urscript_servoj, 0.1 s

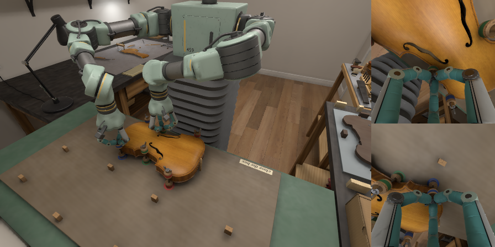R joints 91 26 -107 89 -115 87 -49, 536 -124 912, 0 0 -100, -6 -100 0, 8, tips 0 -12 131, 12 4 131, -10 6 132. L joints 94 8 -111 110 -117 82 65, 388 -22 912, 0 0 -100, 97 -22 0, 8, tips 0 12 131, 11 -7 131, -11 -4 132. Torso joints 411. Base. Camera 850 332 1392, -69 -37 -62, -47 88 0
servoj([1.5796, 0.4452, -1.8629, 1.5485, -2.0043, 1.5221, -0.8498]) # right
rq_move(240) # right
set_thumb([0.000, -0.012, 0.131]) # right
set_index([0.012, 0.004, 0.131]) # right
set_middle([-0.010, 0.006, 0.132]) # right
servoj([1.6437, 0.1332, -1.9413, 1.9124, -2.0389, 1.4334, 1.1404]) # left
rq_move(240) # left
set_thumb([0.000, 0.012, 0.131]) # left
set_index([0.011, -0.007, 0.131]) # left
set_middle([-0.011, -0.004, 0.132]) # left
set_torso([0.411])
set_base([0.000, 0.000, 0.0000])

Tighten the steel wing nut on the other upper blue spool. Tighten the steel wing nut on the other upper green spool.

servoj([1.5517, 0.4513, -1.8125, 1.5462, -2.0486, 1.5697, -0.4171]) # right
rq_move(255) # right
set_thumb([0.000, -0.002, 0.123]) # right
set_index([-0.009, -0.001, 0.115]) # right
set_middle([0.010, -0.005, 0.114]) # right
servoj([1.6870, 0.1182, -1.9878, 1.9165, -1.9920, 1.3670, 0.7265]) # left
rq_move(255) # left
set_thumb([0.000, 0.001, 0.122]) # left
set_index([-0.006, 0.005, 0.116]) # left
set_middle([0.009, 0.003, 0.116]) # left
set_base([0.000, 0.000, -0.0002])
